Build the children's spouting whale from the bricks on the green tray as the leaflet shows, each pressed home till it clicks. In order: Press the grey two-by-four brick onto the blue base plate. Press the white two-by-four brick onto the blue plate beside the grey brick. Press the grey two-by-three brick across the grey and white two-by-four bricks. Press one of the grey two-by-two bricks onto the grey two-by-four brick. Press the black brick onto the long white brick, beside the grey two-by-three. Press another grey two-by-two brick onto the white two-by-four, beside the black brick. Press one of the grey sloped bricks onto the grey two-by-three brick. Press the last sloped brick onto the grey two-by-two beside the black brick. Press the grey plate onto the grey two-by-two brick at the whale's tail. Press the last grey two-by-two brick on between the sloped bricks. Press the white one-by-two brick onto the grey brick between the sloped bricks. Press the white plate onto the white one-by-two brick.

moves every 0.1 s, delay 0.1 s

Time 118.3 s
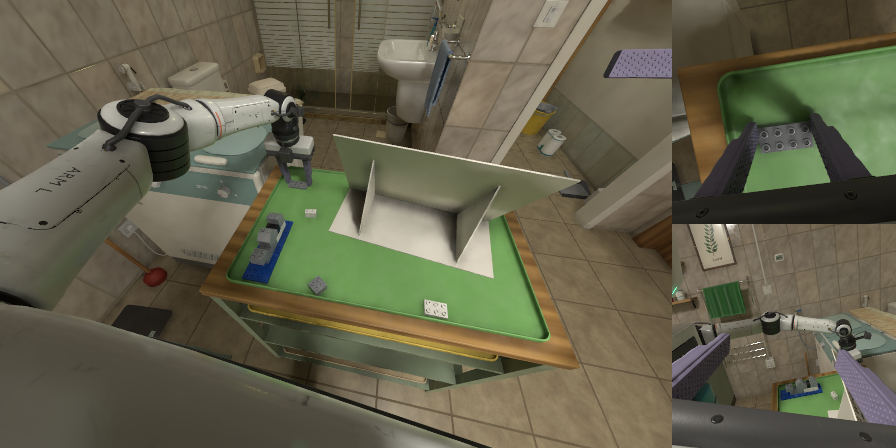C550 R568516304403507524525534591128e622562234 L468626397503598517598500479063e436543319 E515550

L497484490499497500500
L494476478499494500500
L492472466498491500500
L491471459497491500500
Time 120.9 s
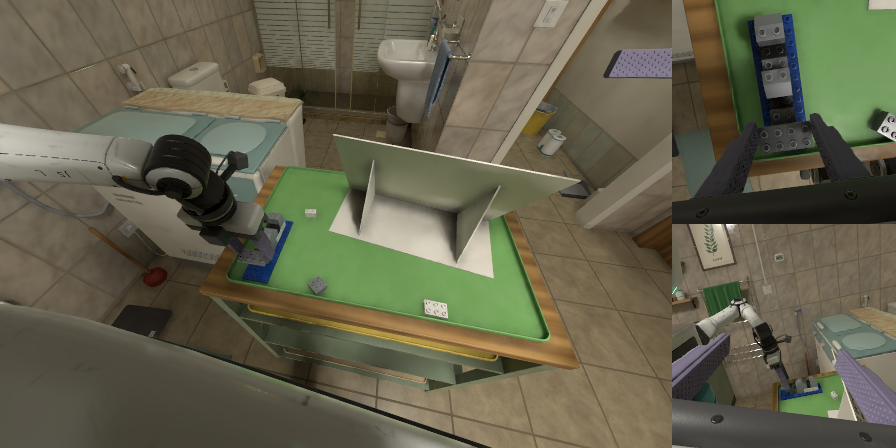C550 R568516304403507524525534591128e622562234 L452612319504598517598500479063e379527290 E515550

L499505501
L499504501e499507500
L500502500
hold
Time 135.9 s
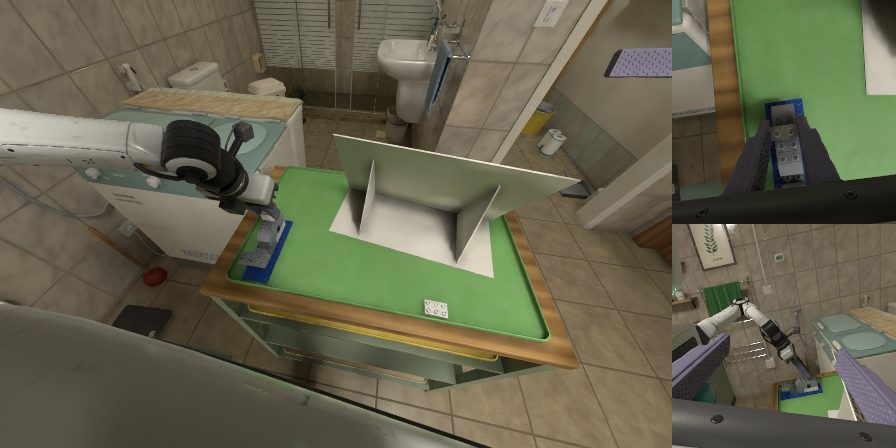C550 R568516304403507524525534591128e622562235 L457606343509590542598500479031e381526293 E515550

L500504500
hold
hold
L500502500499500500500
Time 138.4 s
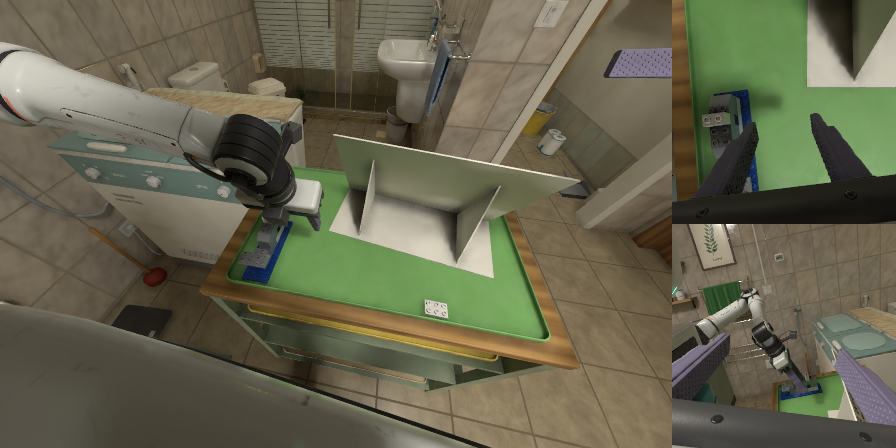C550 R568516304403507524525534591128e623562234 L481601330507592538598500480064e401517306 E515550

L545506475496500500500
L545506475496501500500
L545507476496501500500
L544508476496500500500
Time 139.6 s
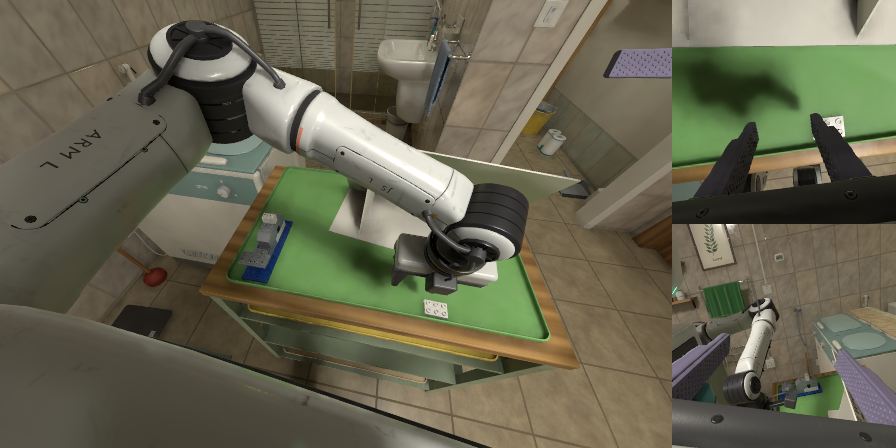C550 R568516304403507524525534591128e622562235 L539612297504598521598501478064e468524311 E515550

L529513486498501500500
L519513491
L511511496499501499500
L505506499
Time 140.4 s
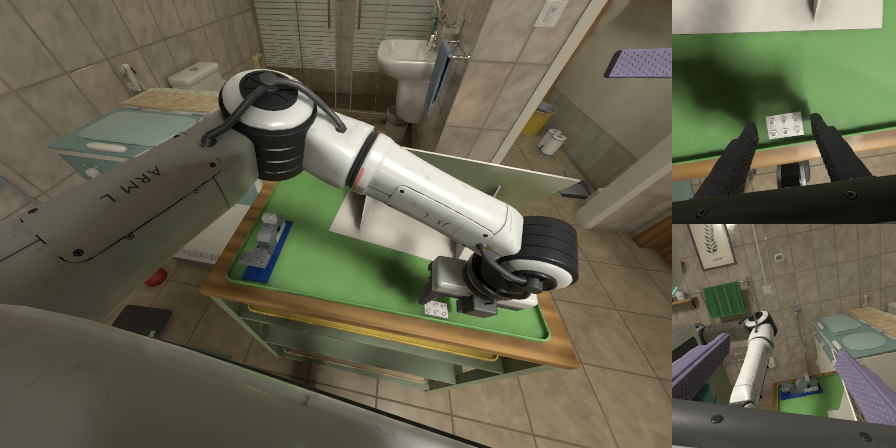C550 R568516304403507524525534591128e622562235 L552619291504598517597500477064e481531305 E515550

L500518500500499500500
L500517500
L500511500
hold
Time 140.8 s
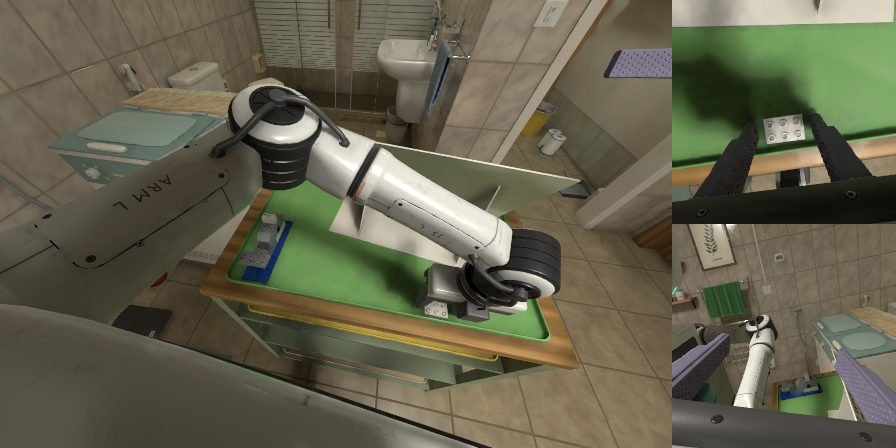C550 R568516304403507524525534591128e622562234 L552625291504598517597500477064e482535305 E515550

L500502500
hold
L500500500500500500460
L500500500500500500460
L500500500500500500460
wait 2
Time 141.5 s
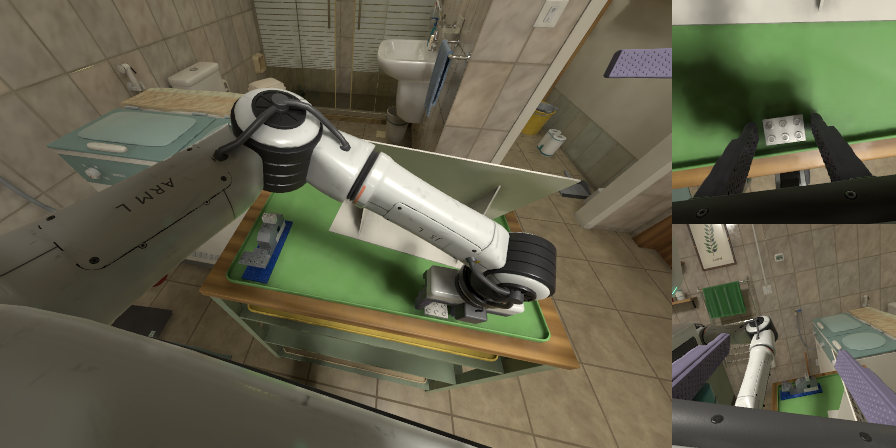C550 R568516304403507524525534591128e622562234 L552626291504598517597500477064e482535304 E515550

L500500500500500500460
L500500500500500500490
L500500500500500500490
L499494500500501500490
L498485501
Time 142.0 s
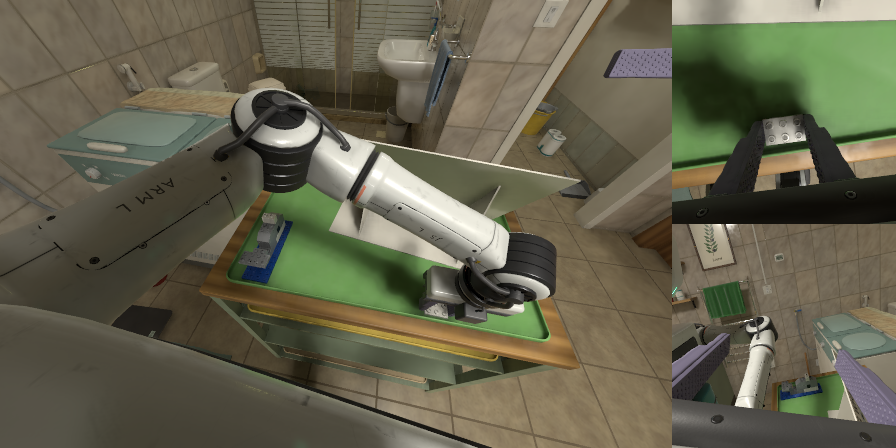C550 R568516304403507524525534591128e622562234 L551626291504598517597500477047e482535304 E515550

L488480506500505500500
L471479514500512500500
L459481520500517500500
L457484521500518500500
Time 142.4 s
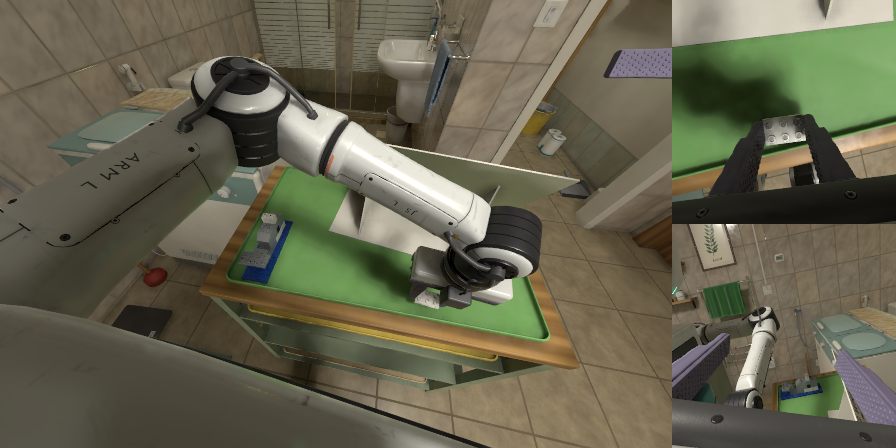C550 R568516304403507524525534591128e622562235 L543617296507598517594500465047e474530309 E515550

L458487520500518501500e450485514
L460488520500518501500
L461489520500518501500
L461490519500519500500
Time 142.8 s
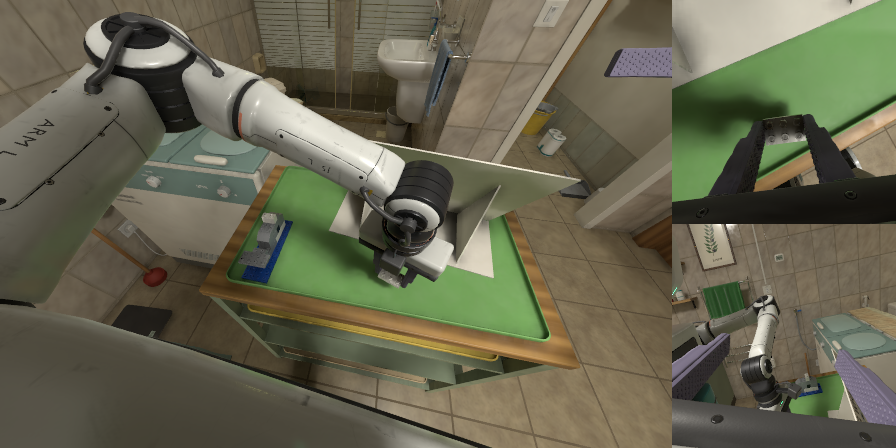C550 R568516304403507524525534591128e622562235 L523610306512598514578500438047e446523317 E515550

L462491519500519500500
L463492519500518501500
L463492518500518501500
L463492518500519501500
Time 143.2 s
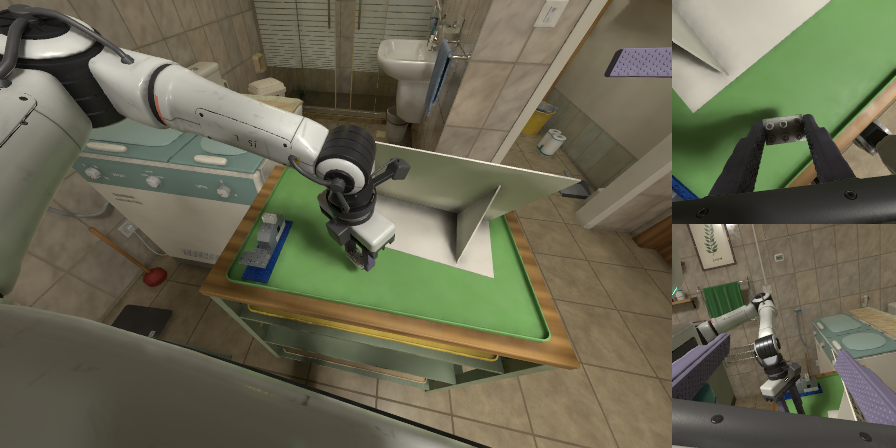C550 R568516304403507524525534591128e622562235 L509607313515598511561500421047e429522317 E515550

L464492519500519501500e458500489
L464493519500518501500e461500487
L464493519500518501500e462501485
L463494519500519501500
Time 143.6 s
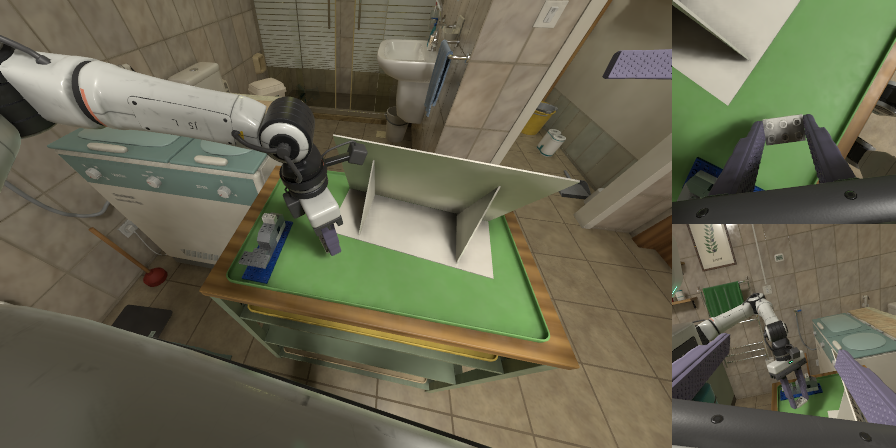C550 R568516304403507524525534591128e622563234 L491603323518598506533500406047e405524310 E515550

L463494520500519501500
L463494521500519501500
L461495521500519501500
L460496522500519501500
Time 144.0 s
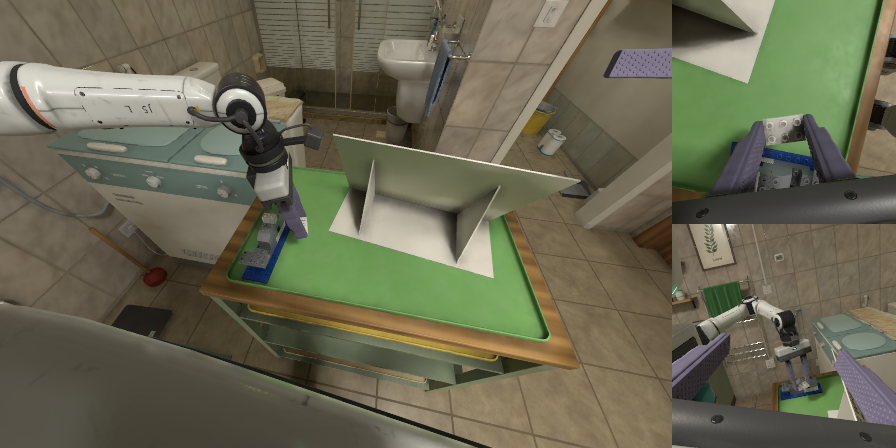C550 R568516304403507524525534591128e622562234 L476601331518598501509500400047e395526305 E515550

L462498521501517501500
L467500518501514501500
L475503514500511501500e493501494
L483505510500508501500
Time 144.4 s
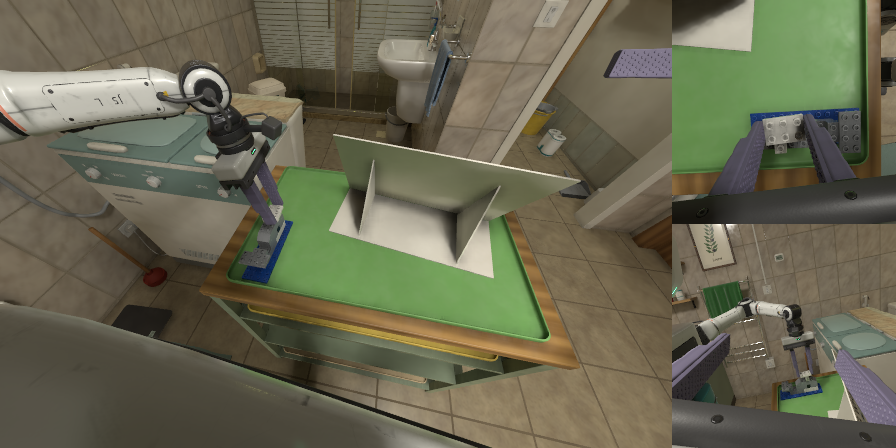C550 R568516304403507524525534591128e622562234 L461600339517598497486500401047e387529300 E515550

L491505506500505500500
L496503502
hold
L500500500
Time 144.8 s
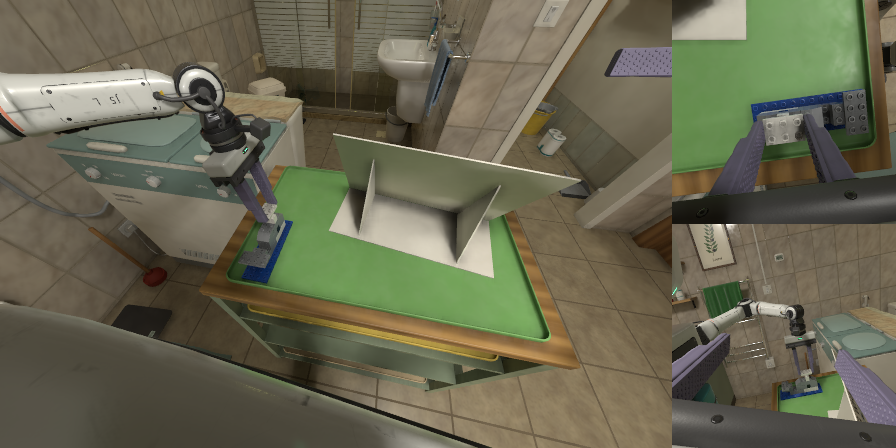C550 R568515304403507524525534591128e622562235 L457602341517598496479500402047e386529299 E515550

hold
L500501500
L500504500
L500505500
L500505500
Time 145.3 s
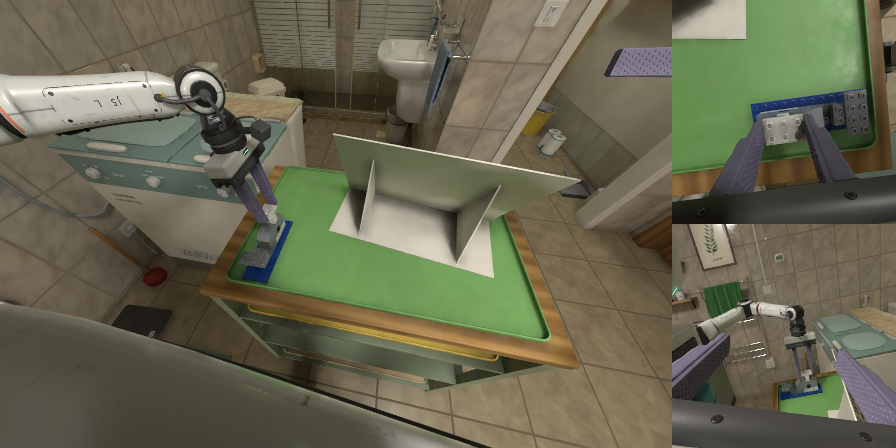C550 R568515304403507524525534591128e622562235 L457603341517598496480500402047e386529299 E515550

L500503500501500500500
hold
hold
L500502500
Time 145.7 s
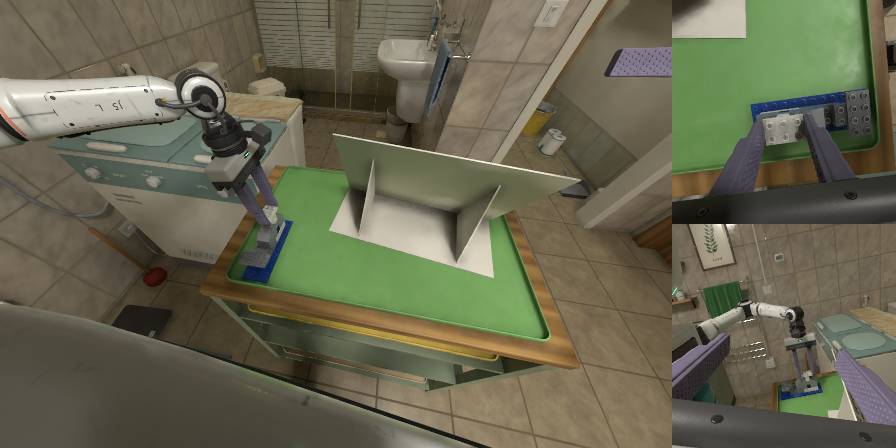C550 R568515304403507524525534591128e622562235 L457604341517598497480501402047e386530299 E515550

L500505500
L500506500
L500506500
L500505500
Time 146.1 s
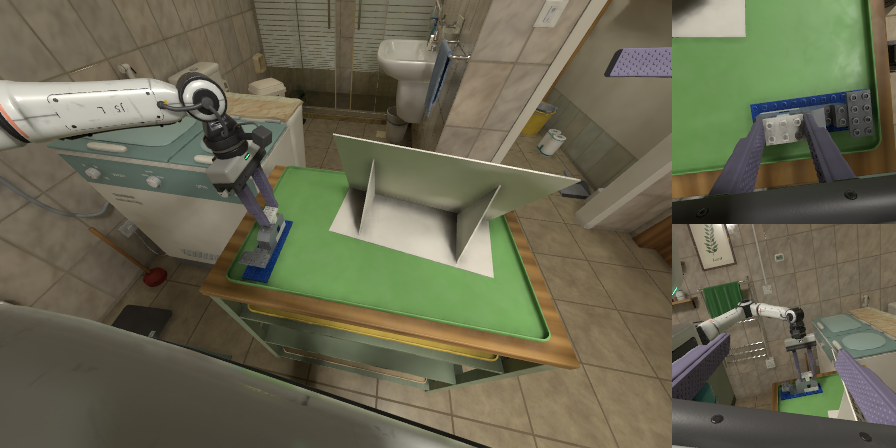C550 R568516304403507524525534591128e622562235 L457605342517598497480501402047e386530299 E515550

hold
hold
L500503500
L500501500499500500513
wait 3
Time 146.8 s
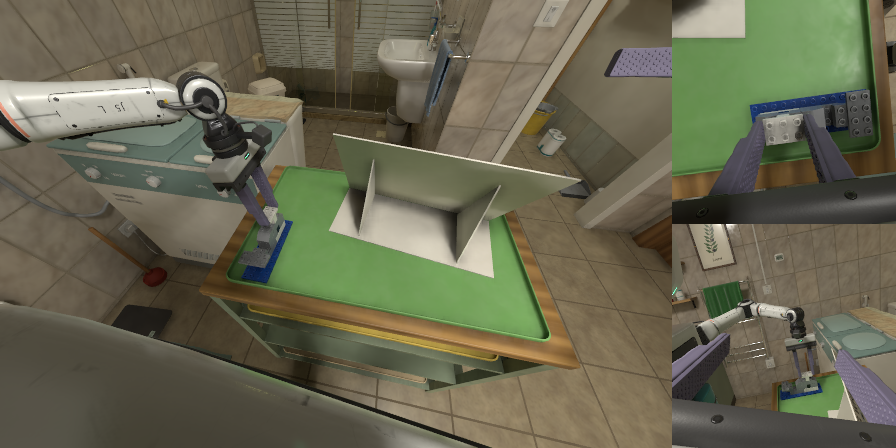C550 R568515304403507524525534591128e622562235 L457605341517598496479500402047e386530299 E515550

hold
L500500500
L500498500501500500520
L500490498
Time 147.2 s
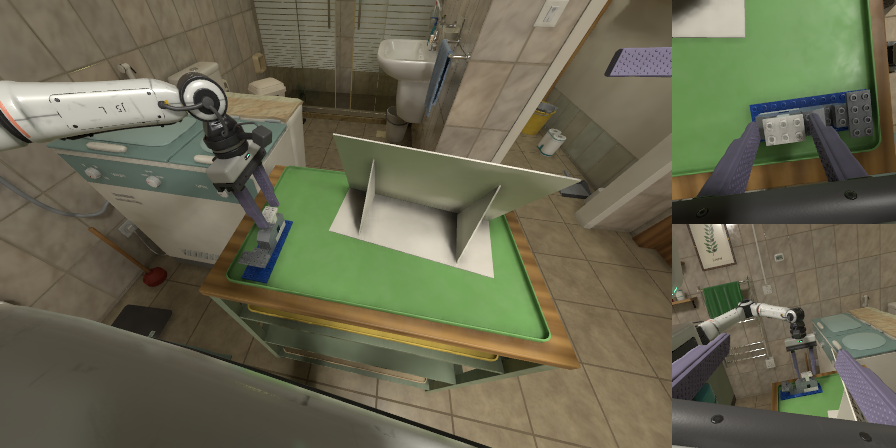C550 R568515304403507524525534591128e622562235 L457605341517598496480500402070e386530299 E515550

L499480494500500499500
L497472481499500496500
L495468468499500493500
L494470467498500492500
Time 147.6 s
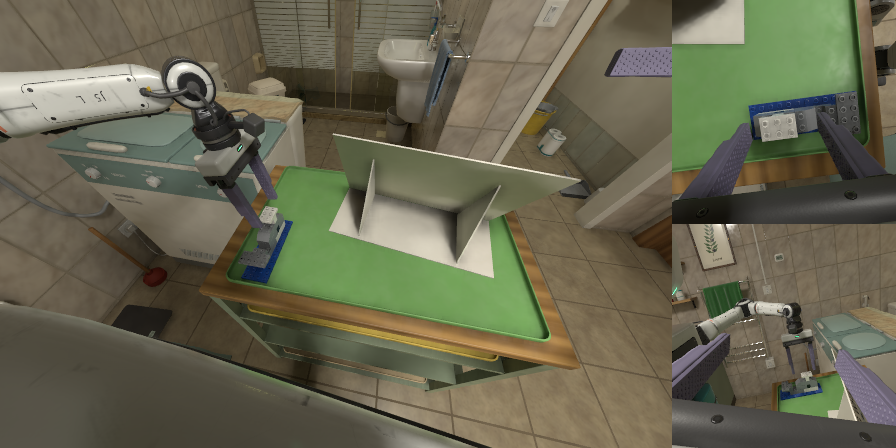C550 R568516304403507524525534591128e622562234 L456595335521598496480501402080e379529292 E515550

L495474474497501492500
L496482482497501493500
L497489488498500495500
L499495493499500497500
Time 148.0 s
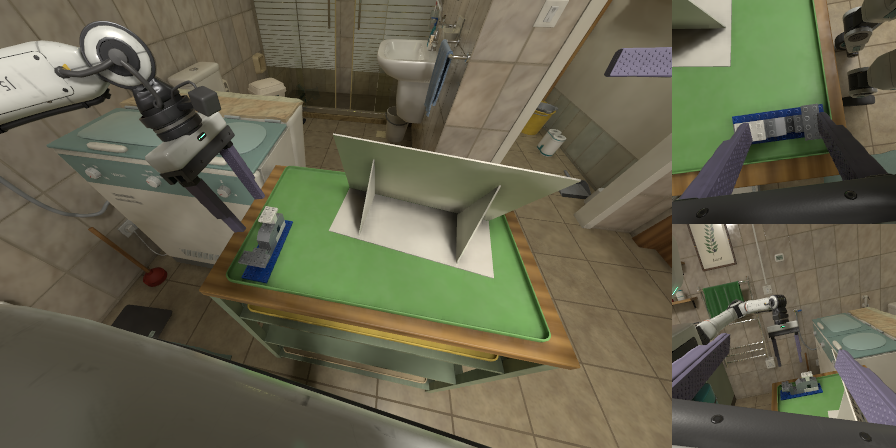C550 R568515304403507524525534591128e622562235 L454586326531595494479500402080e374530285 E515550

hold
L500500500
hold
hold
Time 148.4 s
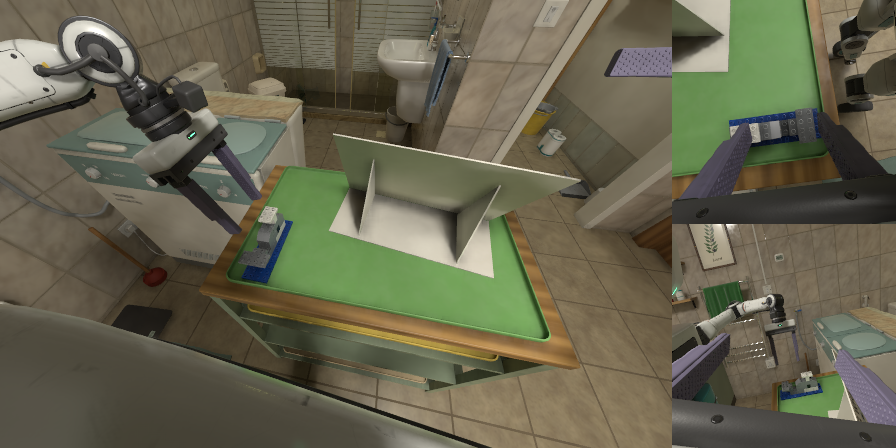C550 R568516304403507524525534591128e622562235 L454585324534594493479500402080e372531283 E515550

hold
hold
hold
hold
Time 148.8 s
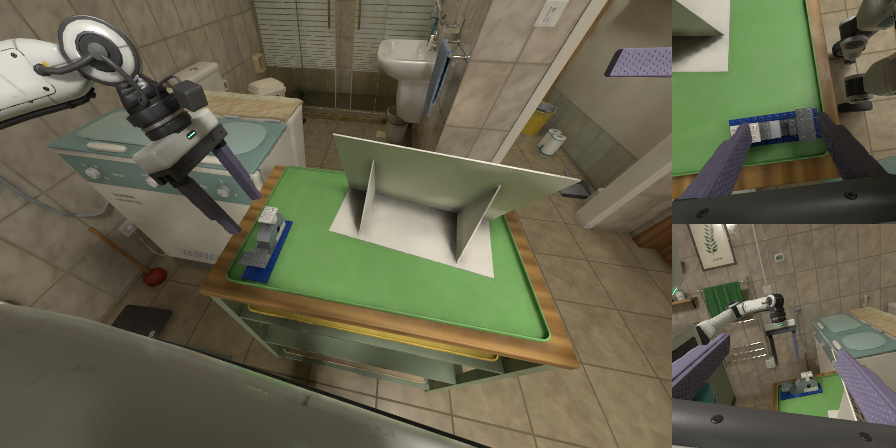C550 R568515304403507524525534591128e622562235 L454585324534594493479500402080e373531283 E515550

hold
hold
hold
hold
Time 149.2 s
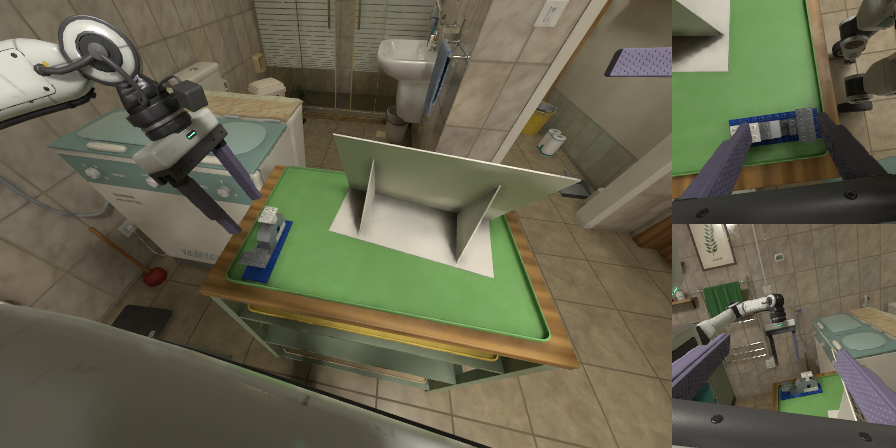C550 R568515304403507524525534591128e622562235 L454585324534594493479500402080e373531283 E515550

done
